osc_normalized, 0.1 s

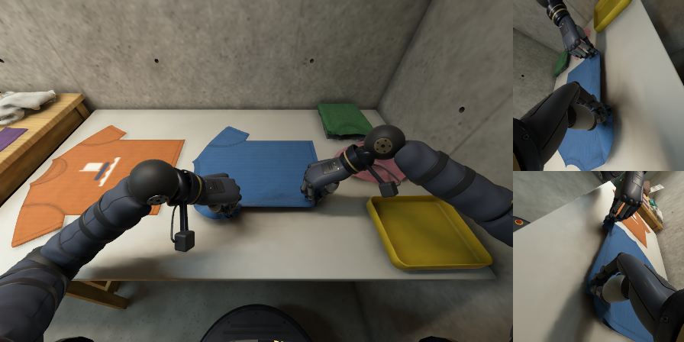R 439 -163 43, 3 0 -100, 0 100 0, 0, tips 15 37 125, 22 52 126, 5 52 126, -12 47 122, -28 49 109. L 390 77 66, 18 8 -98, -40 92 0, 0, tips 15 -39 125, 21 -54 126, 3 -50 126, -12 -47 122, -28 -49 109. Base. Head 0 49. Camera 128 0 511, 66 0 -75, 0 -100 0

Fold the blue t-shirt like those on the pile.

[-0.028, 0.000, -0.020, -0.004, -0.064, 0.000, 1.00, 0.000, 0.000, 0.000, 0.000, 0.000, 0.000, 0.000, 0.000, 0.000, 0.000, 0.000, 0.000, 0.000, 0.000, 0.000, -0.051, 0.000, -0.049, 0.012, -0.024, 0.032, 0.99, 0.000, 0.000, 0.000, 0.000, 0.000, 0.000, 0.000, 0.000, 0.000, 0.000, 0.000, 0.000, 0.000, 0.000, 0.000, 0.000, 0.000, 0.000, 0.000, 0.000]
